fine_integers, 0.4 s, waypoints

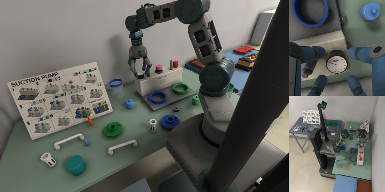R 567 102 175, 0 0 -100, 84 54 0, 63, tips 0 -41 157, 39 0 157, 0 42 157, -40 0 157. Base. Camera -130 376 534, 75 -30 -59, -43 -90 -9
56673,10225,17524,15084,27552,42,6341,0,-4052,15714,3913,0,15734,0,4189,15715,-4025,0,15714,0,0,0

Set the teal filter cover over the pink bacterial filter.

53136,17364,21616,15175,27545,-46,8235,0,-5115,15691,5134,0,15711,0,5057,15696,-5014,0,15696,2,0,-3
